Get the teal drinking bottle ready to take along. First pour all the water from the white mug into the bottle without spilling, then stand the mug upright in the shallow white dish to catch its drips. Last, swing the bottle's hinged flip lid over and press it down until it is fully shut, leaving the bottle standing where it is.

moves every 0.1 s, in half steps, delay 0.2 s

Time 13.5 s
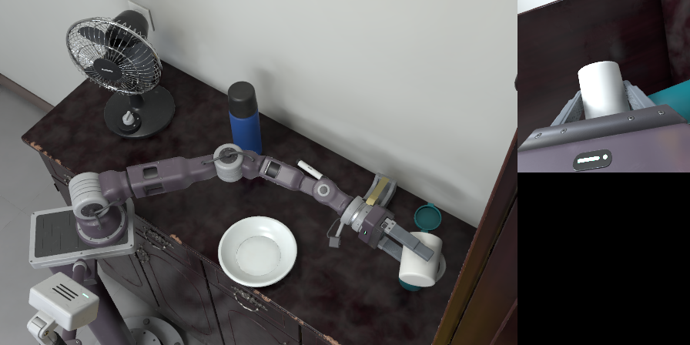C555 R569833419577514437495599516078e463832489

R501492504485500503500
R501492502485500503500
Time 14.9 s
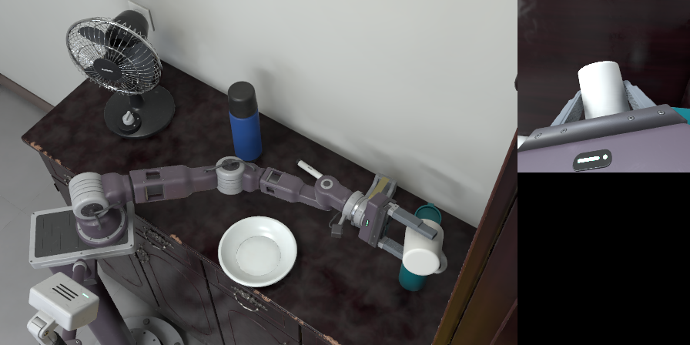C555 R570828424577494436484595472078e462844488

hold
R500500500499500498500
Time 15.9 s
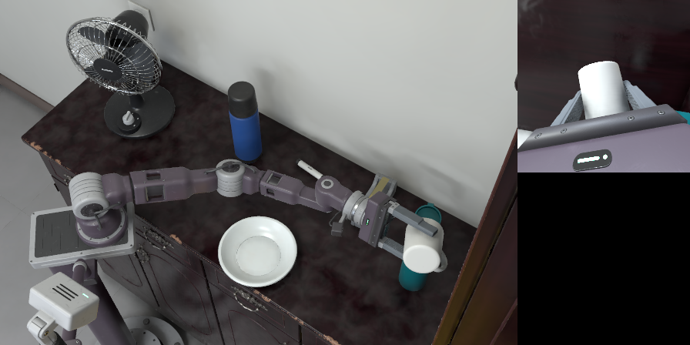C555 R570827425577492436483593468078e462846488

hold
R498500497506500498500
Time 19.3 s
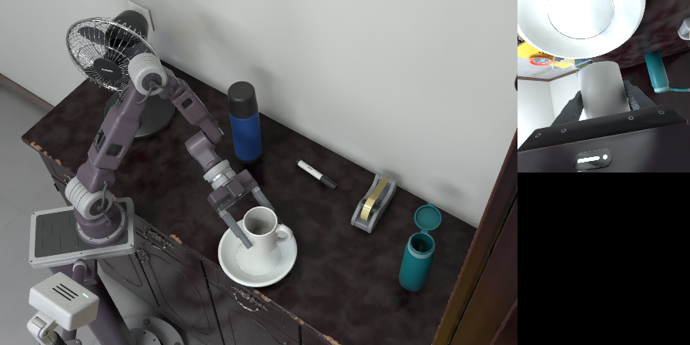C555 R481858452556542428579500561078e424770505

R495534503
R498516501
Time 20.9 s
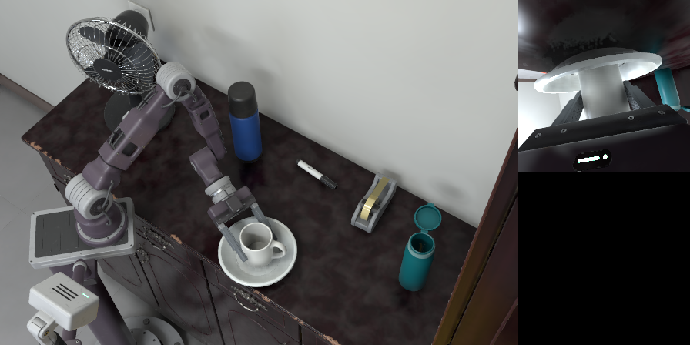C555 R478877454552542426582500558078e435790517

R500500500
hold
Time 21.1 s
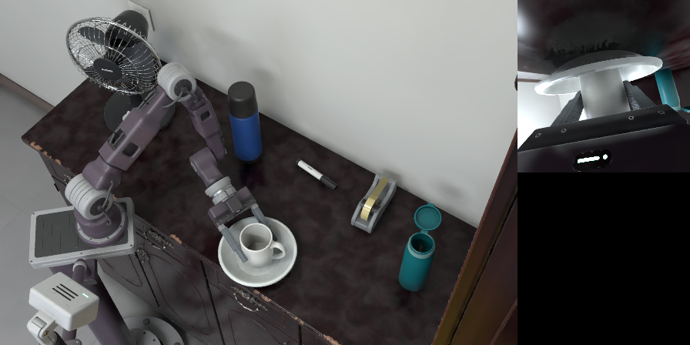C555 R478878454552542426582500558078e436791518

hold
hold
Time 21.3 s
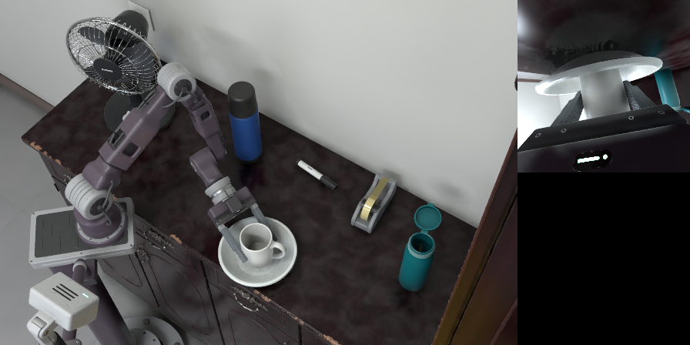C555 R478878454552542426582500558078e436791518

R500500500501500502532
hold
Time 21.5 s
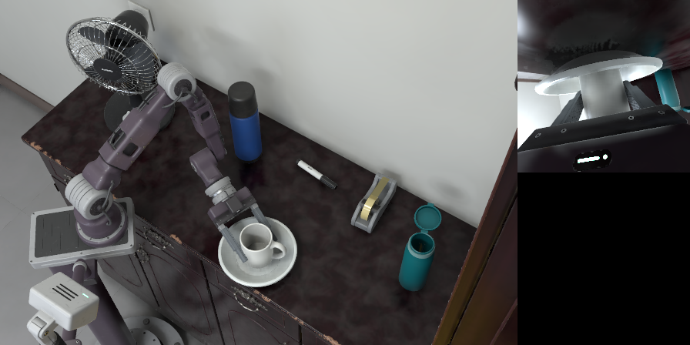C555 R478878454552542426582500558078e436791518

R500500500500500500500
hold
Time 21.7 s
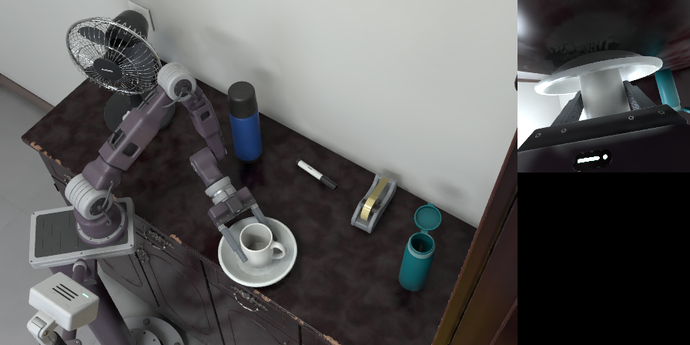C555 R478878454552543426582500558078e436791518

hold
hold
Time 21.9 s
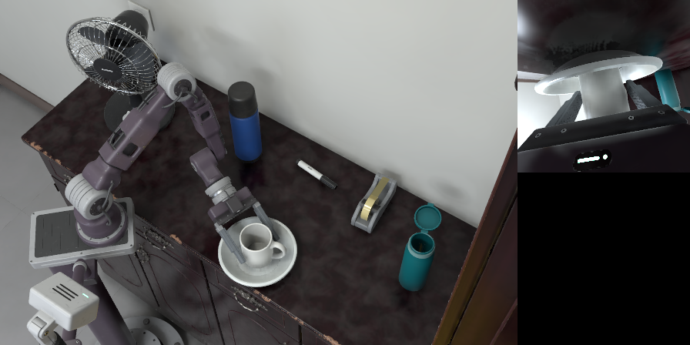C555 R478878454552542426582500558101e436791517

hold
hold
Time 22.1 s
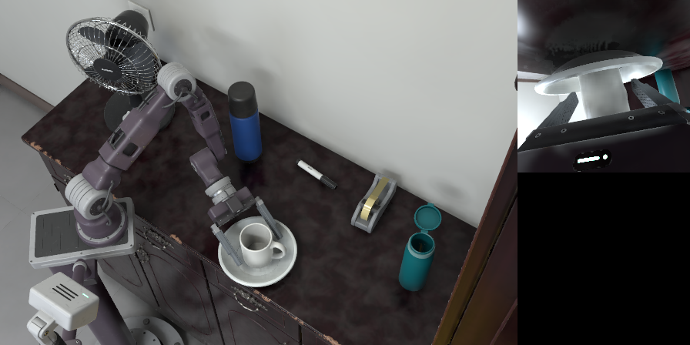C555 R478878454552542426582500558110e436791518

R492494510
R484484523
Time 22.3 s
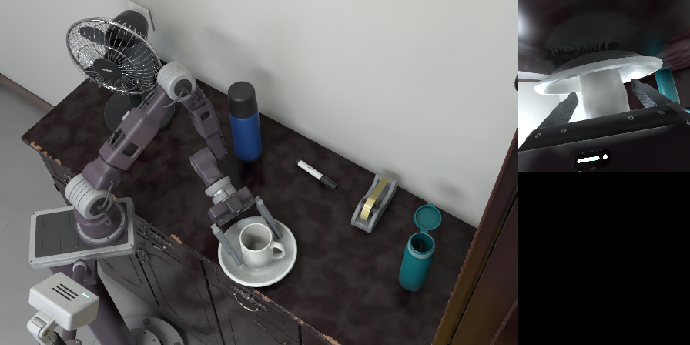C555 R478878454552542426582500558110e436791518

R474464539
R464444551
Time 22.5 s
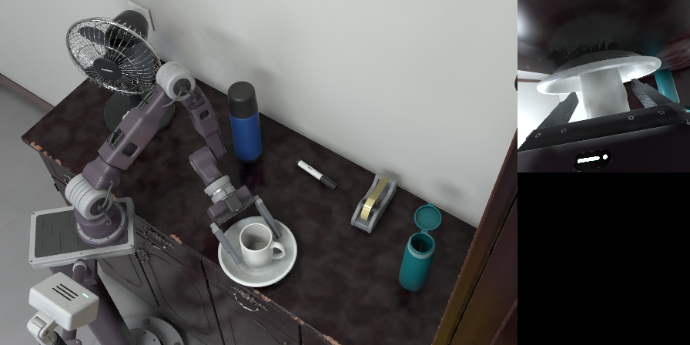C555 R477877455552542426582500558110e435790518

R465424552500498500500
R475410546497494499500
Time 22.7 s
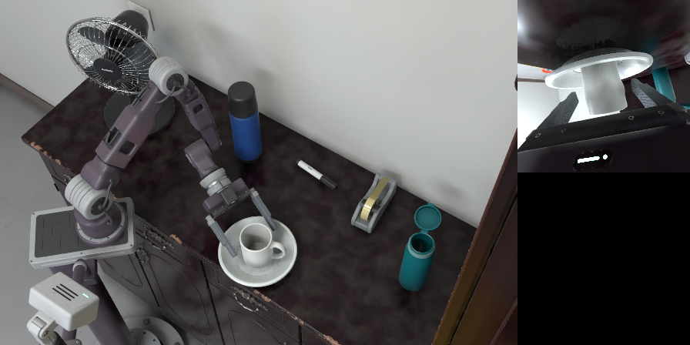C555 R474873459552542426582500558110e432787518

R518406524496484498500
R564412505494476494460
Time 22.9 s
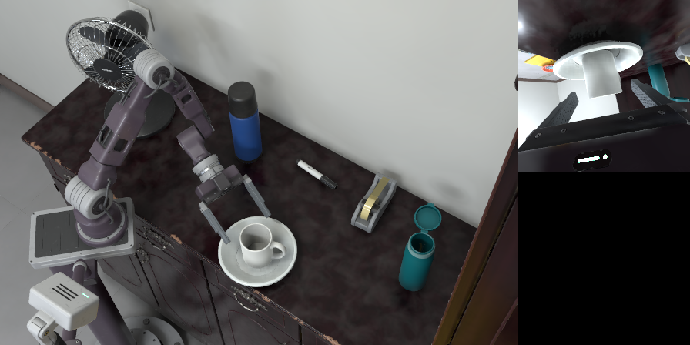C555 R471865465553543427581500559110e425779517

R601428492493470493460
R618446493492470491460
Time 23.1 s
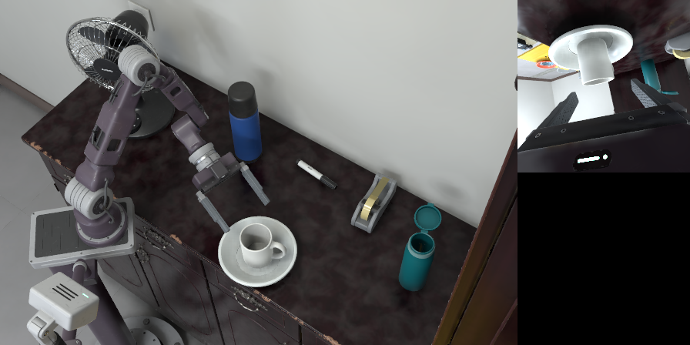C555 R473856467558541430577500564110e418771513

R624462491492470491500
R627472492494470492460
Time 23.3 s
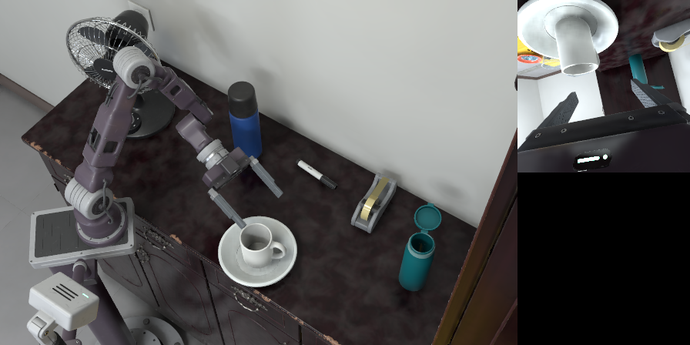C555 R484850466565539435570500571107e417767508

R630482489496470493460
R630488489496472493460
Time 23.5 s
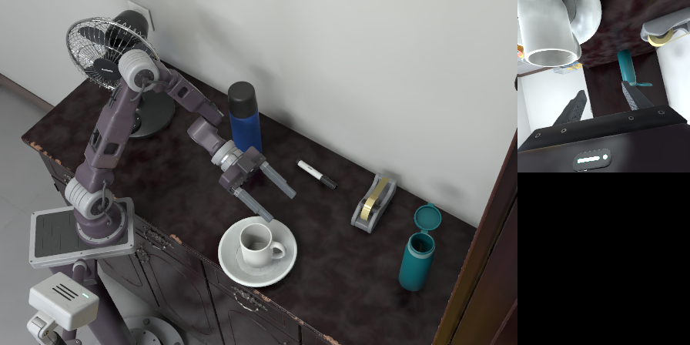C555 R496846465572535441563500577070e420768505

R630494492494472492460
R630498492496472491468
